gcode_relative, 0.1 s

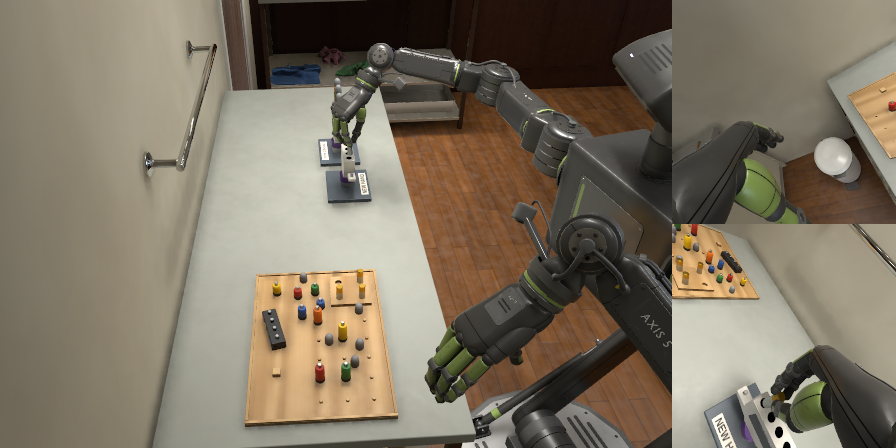R 352 -655 177, 0 -2 -100, 95 32 0, 4, tips 15 36 124, 24 54 125, 6 56 125, -10 43 56, -22 42 51. L 456 223 336, 0 0 -100, -100 0 0, 96, tips 15 12 123, 21 -106 124, 4 -106 125, -13 -107 122, -28 -104 102. Base. Camera 758 646 949, -21 -76 -61, -96 28 -1

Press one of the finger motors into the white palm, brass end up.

T1 G91 G1 X0.0 Y0.0 Z0.0 A0.0 B0.0 C0.0 S0.0
